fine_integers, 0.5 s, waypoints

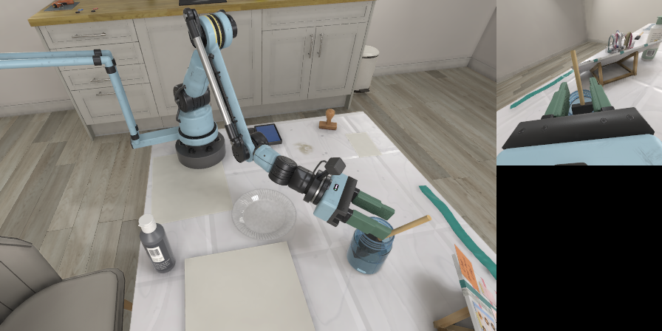R 508 263 144, 70 67 -23, 69 -72 0, 40. Camera 740 -76 590, -71 23 -67, 32 95 -3
50769,26282,14429,-20018,-8060,-15859,3955

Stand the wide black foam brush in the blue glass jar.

47042,22817,18473,-20014,-8059,-15863,3955
